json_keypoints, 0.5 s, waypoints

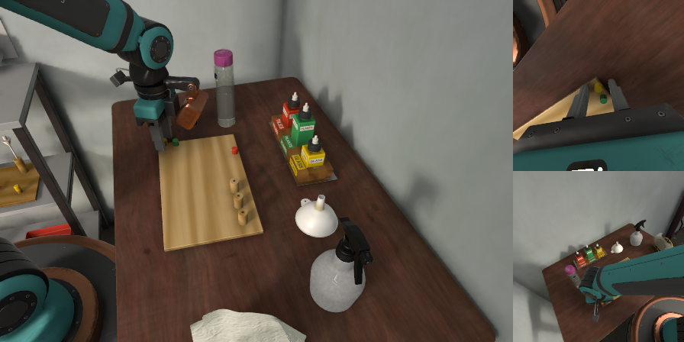R 438 165 23, -1 0 -100, 65 76 0, 36. Camera 291 -460 522, 39 60 -70, 85 -52 2
{"arm": {"points": [438.7, 165.3, 143.4, 419.8, 143.8, 23.5, 456.1, 186.7, 23.3]}}

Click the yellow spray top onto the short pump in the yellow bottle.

{"arm": {"points": [438.7, 165.2, 143.4, 431.5, 157.6, 23.5, 444.6, 173.0, 23.4]}}
